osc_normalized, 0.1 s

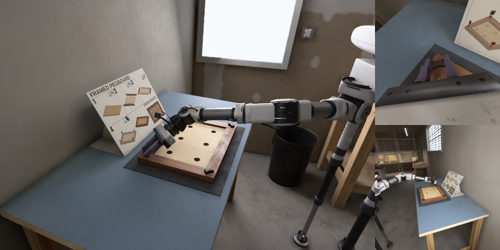R 1046 166 854, 70 40 -59, 50 -86 0, 31. Base. Camera 803 936 1407, 9 -88 -48, -99 -12 3

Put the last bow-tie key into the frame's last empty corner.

[0.001, 0.000, -0.009, 0.000, 0.000, 0.000, 0.62, 0.000, 0.000, 0.000]
